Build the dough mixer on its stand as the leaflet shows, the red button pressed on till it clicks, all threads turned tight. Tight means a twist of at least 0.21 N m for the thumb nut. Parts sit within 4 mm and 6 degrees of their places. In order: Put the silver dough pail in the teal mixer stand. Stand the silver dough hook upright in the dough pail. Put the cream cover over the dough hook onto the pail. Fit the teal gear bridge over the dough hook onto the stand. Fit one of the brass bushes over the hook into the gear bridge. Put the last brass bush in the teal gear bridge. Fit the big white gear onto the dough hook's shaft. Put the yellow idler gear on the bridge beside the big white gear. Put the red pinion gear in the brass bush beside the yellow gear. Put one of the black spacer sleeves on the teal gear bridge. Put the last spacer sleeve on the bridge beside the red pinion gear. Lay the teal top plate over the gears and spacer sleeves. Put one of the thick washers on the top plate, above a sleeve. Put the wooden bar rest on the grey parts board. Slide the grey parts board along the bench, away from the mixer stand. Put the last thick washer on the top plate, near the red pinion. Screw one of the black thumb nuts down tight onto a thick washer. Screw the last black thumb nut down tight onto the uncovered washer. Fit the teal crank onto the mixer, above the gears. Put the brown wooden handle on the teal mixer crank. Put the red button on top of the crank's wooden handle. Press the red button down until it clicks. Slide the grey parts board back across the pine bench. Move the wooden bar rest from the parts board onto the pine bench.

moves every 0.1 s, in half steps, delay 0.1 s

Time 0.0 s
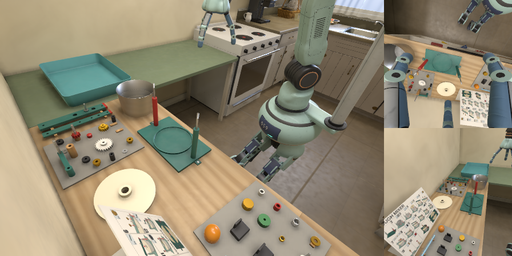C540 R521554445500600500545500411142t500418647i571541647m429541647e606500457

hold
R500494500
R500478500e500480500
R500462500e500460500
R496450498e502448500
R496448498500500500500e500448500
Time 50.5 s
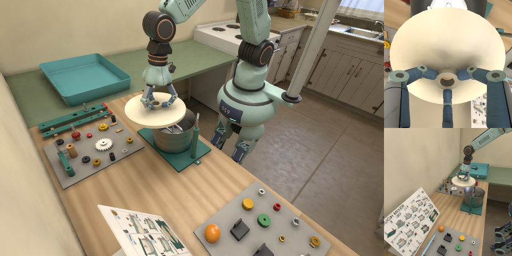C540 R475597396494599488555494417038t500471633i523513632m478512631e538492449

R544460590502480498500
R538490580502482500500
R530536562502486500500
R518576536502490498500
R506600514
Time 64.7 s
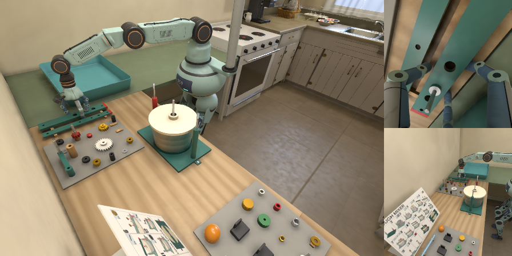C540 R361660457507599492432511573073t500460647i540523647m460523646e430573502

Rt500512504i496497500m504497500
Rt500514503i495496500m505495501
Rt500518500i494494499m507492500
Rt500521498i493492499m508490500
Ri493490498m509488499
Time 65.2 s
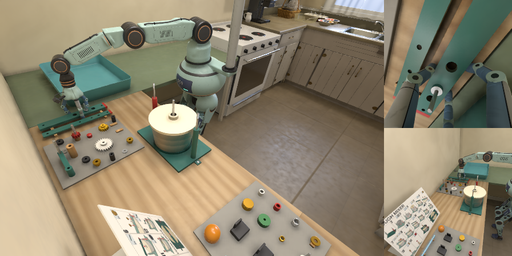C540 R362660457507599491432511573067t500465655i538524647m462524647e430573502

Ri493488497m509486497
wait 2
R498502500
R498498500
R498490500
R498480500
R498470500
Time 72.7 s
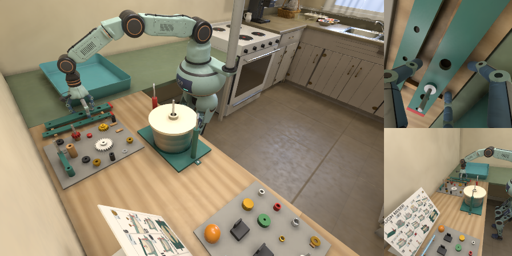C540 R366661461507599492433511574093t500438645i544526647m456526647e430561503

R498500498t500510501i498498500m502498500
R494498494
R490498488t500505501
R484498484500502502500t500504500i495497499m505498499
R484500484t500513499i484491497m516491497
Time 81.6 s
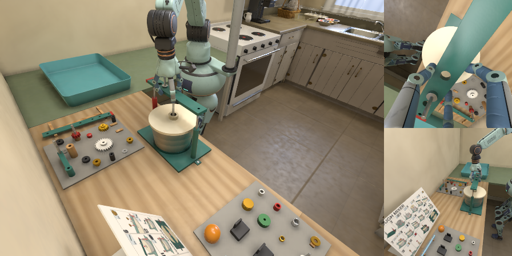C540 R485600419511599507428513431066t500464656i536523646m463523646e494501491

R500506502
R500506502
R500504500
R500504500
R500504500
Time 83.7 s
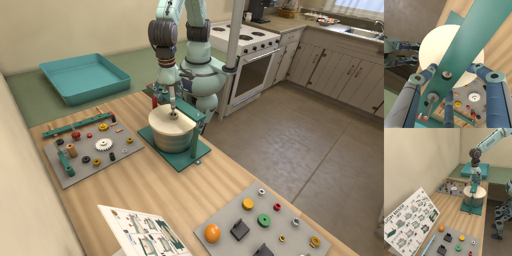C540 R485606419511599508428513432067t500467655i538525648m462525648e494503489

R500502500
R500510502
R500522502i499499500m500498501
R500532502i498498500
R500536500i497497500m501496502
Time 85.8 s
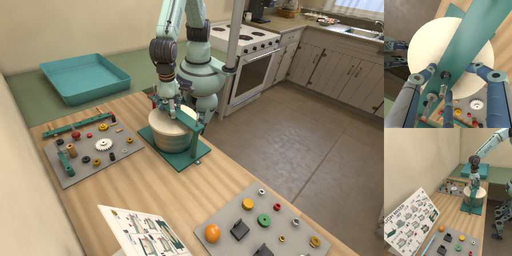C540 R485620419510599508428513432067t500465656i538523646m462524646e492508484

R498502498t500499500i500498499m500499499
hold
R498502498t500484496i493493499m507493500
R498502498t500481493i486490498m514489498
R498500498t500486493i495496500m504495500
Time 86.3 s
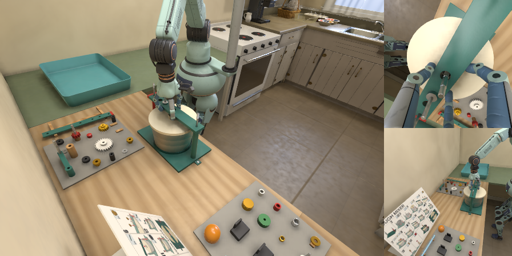C540 R484620418510599508428513432069t500456654i536522646m464522646e492509483

R498500498t500492494i518509501m482509501
R500498500i525512501m475512501
R500494500t500497498i520510500m479511500
R500488500i506503499m494503499
R500480500i498499500m502499500
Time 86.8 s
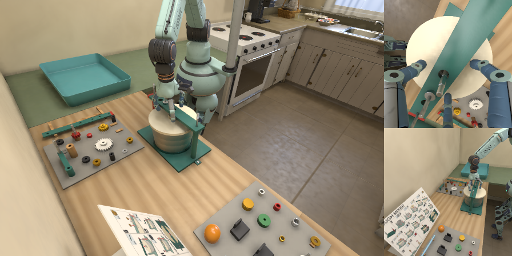C540 R484619418510599508428513432102t500444647i552530647m447530647e492508484

R500468500m504498500
R500460500
R500468500
R500486500
hold
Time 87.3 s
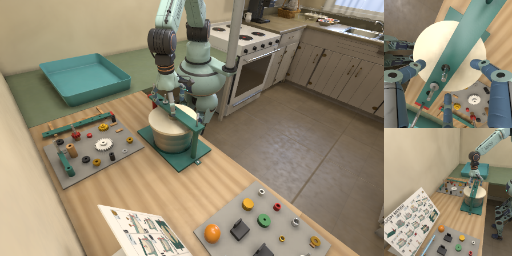C540 R484611418510599508428513432098t500444646i549528647m451528646e493506486

R500500500
Rt500499500i499500500m501499500
R500490500t500503500i496498500m504498500
R498472500
R494460500500492500500t500504500
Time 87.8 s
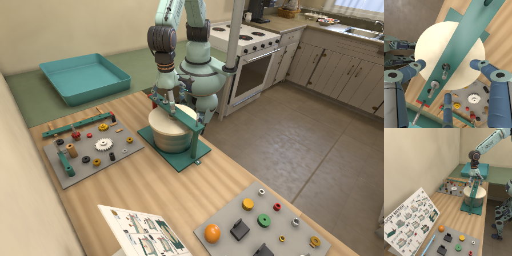C540 R484609418510599508428513432094t500444646i548527647m452527646e493505487

R488454502498478500500t500510500i487493499m514492499
R480460504494460500500t500501500i499500500m501500500
R472478508492440498500t500511499i485492498m514492498
R464494510492428498500t500496500i506503500m494503500
R458504512490426500500
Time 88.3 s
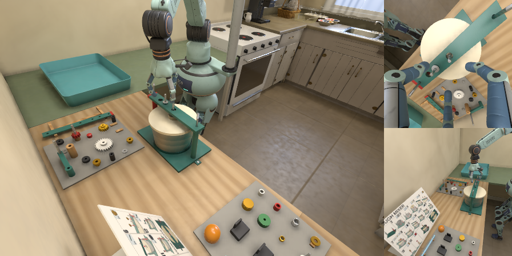C540 R479600419508599507458510410073t500453646i537522646m462522646e492501491

R452512514490426500500m491505501
R450518514492424502500
R448522514494424502500
R446526514494424502500
R444528516494426504500
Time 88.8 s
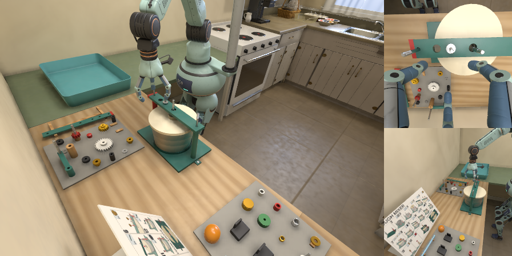C540 R465605423505600503528502404089t500448646i545526647m455526647e488501493

R442530518494426504500
R442532516494424504500
R444534516496424504500
R444536516496424506500
R444536516496426506500
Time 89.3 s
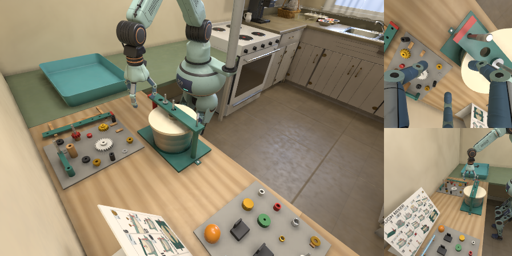C540 R449614428500600500584499446089t500448646i546526647m455526647e481504493

R446536516498426506500
R448538516498424508500
R450542514498424508500
R452542512500424508500
R456544512500424508500
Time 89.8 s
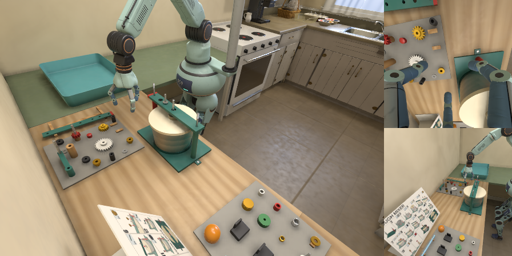C540 R433626432496600496597505522089t500448646i546526647m455526647e472510492

R460548512500424508500
R470556510500436508500
R478564506500452508500
R488560504500470506500
R496546502
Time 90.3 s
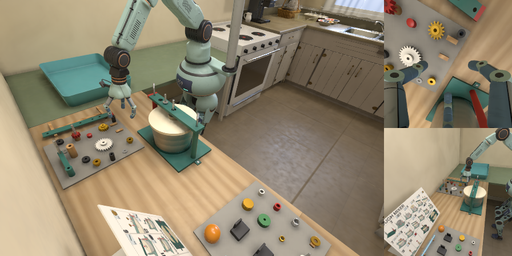C540 R426640434493600494574510566089t500448646i546526647m455526647e467516489

R500528500
hold
R500502500
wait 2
R500502500
R498516498
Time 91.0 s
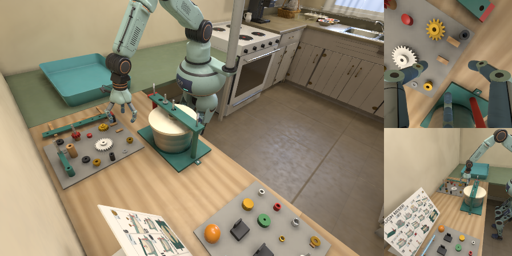C540 R425645434492599493573510568089t500448646i546526647m455526647e465520487

R494534498500500498500
R494552498
R498562500
R500554500
R500538500
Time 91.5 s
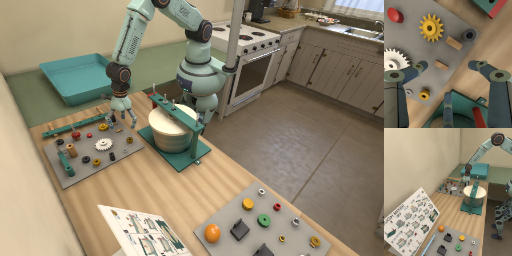C540 R424655434493600493573509568089t500448646i546526647m455526647e462527484

R500524500
R500514500
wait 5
R500502500
hold
R500504500
hold
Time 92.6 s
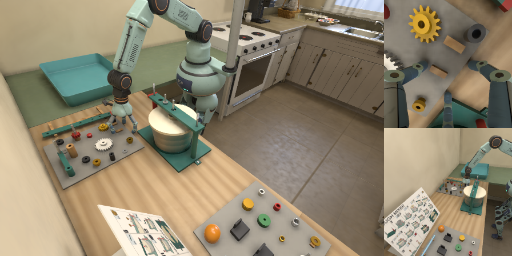C540 R424662434493600493573510568089t500448646i546526646m455526647e460532482

hold
Rt500510500i493496500m508496500
Rt500504503i492496500
Rt500504502i491496499m509496499
Rt500504502i492496499m508496499
Rt500504502i499499500m501499500
Ri502501501m497501501
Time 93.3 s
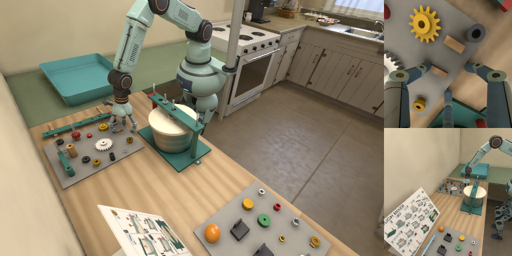C540 R424661434493599493573510568073t500454648i537522646m463522646e461531482

Ri505502501m493502501
Ri507502501m491502501
Rm491501500
Ri501500500m498500500
Ri498500500m503499500
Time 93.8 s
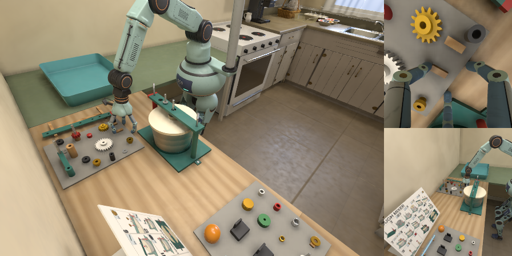C540 R424661433492599492573511568081t500455650i543524647m455524647e461531482

Rm505499500
R502506502
R506506506502502498500
R512506512502504498500
R520506522502508498500
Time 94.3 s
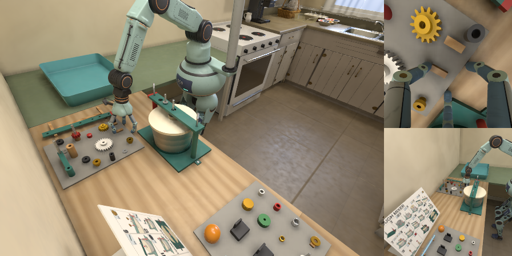C540 R425661434492599492573511567079t500454650i541524647m458524647e461531482

R526504528502510498500
R524504526502508498500t500508500i499500499
R518504518502506498500i499499499
R510504510t500508500
Ri501500500
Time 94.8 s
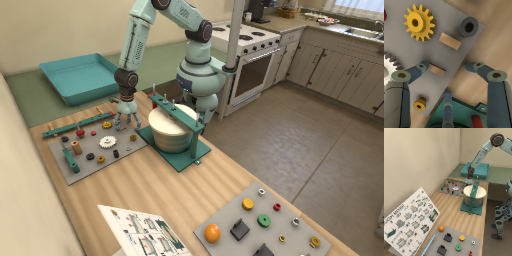C540 R429661438491599492577512562080t500450650i540523646m459523647e462527483

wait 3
R506504506
R508504508
R510504510
R510504510
R508504508
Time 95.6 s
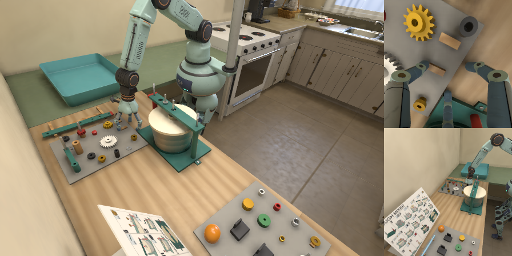C540 R430661439491599493577511562081t500449650i541523646m459523647e463527483

hold
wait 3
Rt500496495i507504500m494504499
Rt500495494
R504504504502500498500t500496494m494504500
Ri504503500m494504500
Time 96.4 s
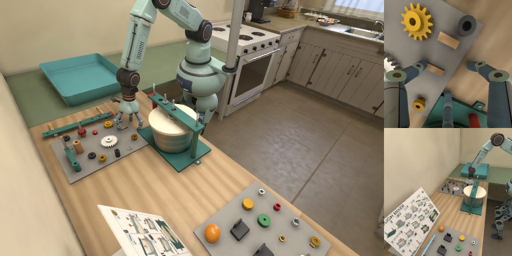C540 R431662440492599493578511562089t500444646i545526646m457525646e463527483

Rt500500499i503502500m494504500
Rt500501502i503502501m493504500
Ri503502501m492504500
Rt500501502m492505500
Rm491505500
Rt500501501m490505500
R504502500
R504498500m489505499
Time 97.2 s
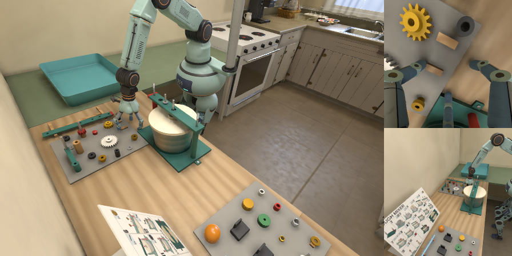C540 R430661440492600494578510562092t500444646i548528647m456526647e463527483

R504492498m489505499
R502482498t500502500i499500500m489505499
R502470498t500501500i499499500m489504499
R502460498
R500468498m501499500
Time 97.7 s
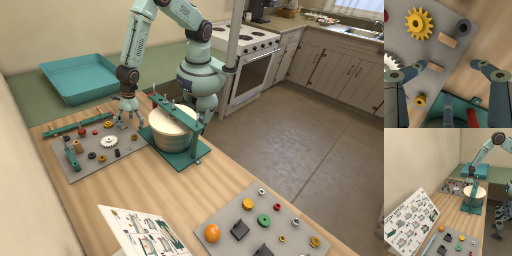C540 R431657440492599494578510562099t500445647i549528647m447531647e464524485

R500482500m506497500
R500496500m507496501
Rm505497500
hold
R498492498500502500500t500509500i491495500m510495500
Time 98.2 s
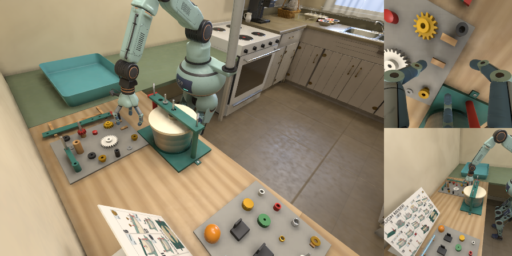C540 R431653440492599494578510562095t500446647i548528647m451528647e465521486

R496478494498504500500m511494500
R498470490498516500500t500508500i490495499m511494498
R504476488498534498500t500510494i490494492m510494492
R508480482498550494500t500511489i490494489m511494487
R512482476498564492500t500511487i490494487m510494488
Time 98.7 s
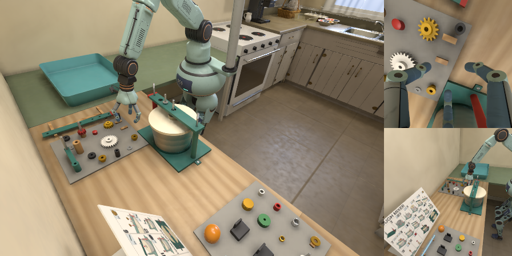C540 R431648438492599493585510551070t500456646i537522645m464521644e466518487

R514486468498572492500t500511491i491495492m508495493
R516490464498576494500t500506499i498499501m501500501
R518490464498576494500t500497504i497499499m502499500
R518492464500576492500t500502498i498499498m502499499
R518494462500574492500t500500496i499499497m501499498
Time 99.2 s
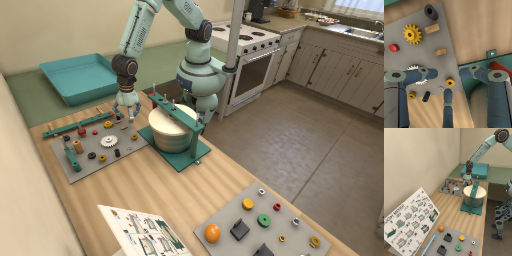C540 R435644430495600496599505487046t500469636i527516636m473515635e469519484

R518496462500574494500t500503496i498499499m502499499
R518498464500576496500t500502499i499499500
R516502468500576496500
R514506472500570496500t500502500
R512512478502562496500
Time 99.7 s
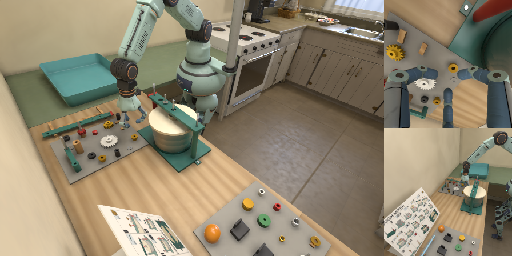C540 R440643419498600499561500421040t500472633i524514633m476514633e472525478

R508520484502548496500
R502528492500526498500
R500522498500510500500
R500510500
R500502500
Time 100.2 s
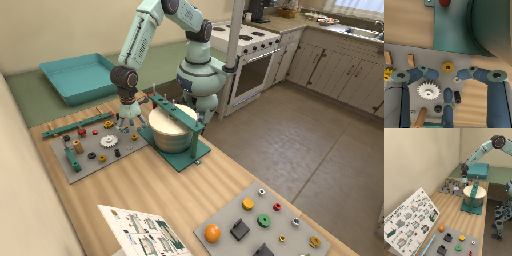C540 R442648417500600500535500406039t500472633i524514633m476514633e471530476

hold
hold
hold
R500514500
R502528502
R502540502
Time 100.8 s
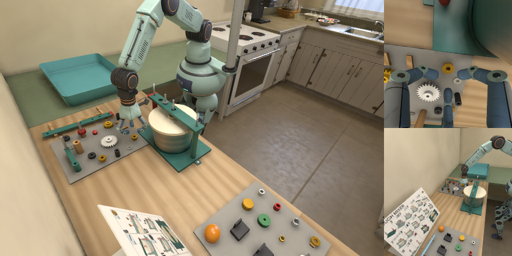C540 R442650417500600500535500406039t500472633i524514633m476514633e471531475

R502544500498500500500
R500538500
R500528500
R500518500
R500510500
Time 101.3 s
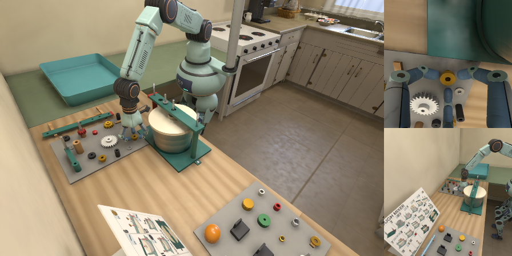C540 R442660417500600499535500406039t500472633i524514633m476514633e470537473

R500506500
R500502500
hold
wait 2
Rt500505500i495497500m504497500
hold
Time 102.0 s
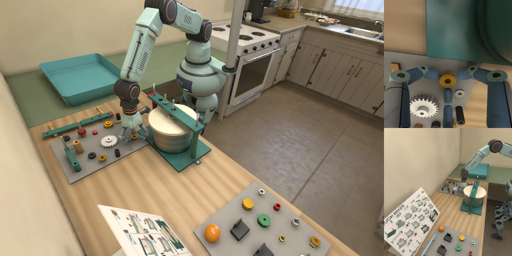C540 R442661417500600499535499406039t500472633i524514633m476514633e470538473

Rm504497500
Rt500503500i495497500m505498500
Rt500503500i495497500m505498500
Rt500503500i498499500m505498500
Rt500501499i496498498m503498498
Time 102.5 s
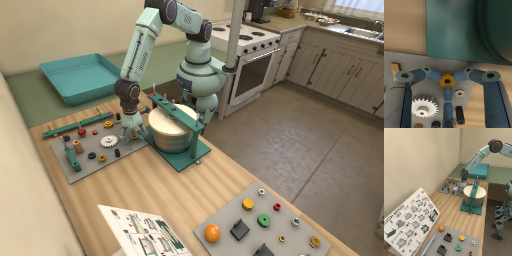C540 R442661417500600499535499406026t500478633i518510634m482510633e470538473

Rt500505496i490495493m509495493
Rt500510493i484491488m514492489
Rt500507495i488493491m511494492
R500494500i489494493m510495494
R500486500
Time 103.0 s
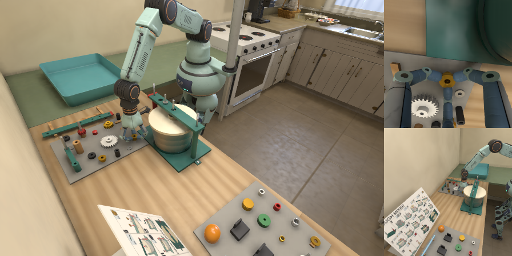C540 R442661417500600499535499406024t500479632i517510632m483509632e470538473

R500472500
R500456500
R502436500t500507496i489493492m510494493
R508414500t500508495i487492491m512493492
R520398500502502500500t500510495i486491490m513492491
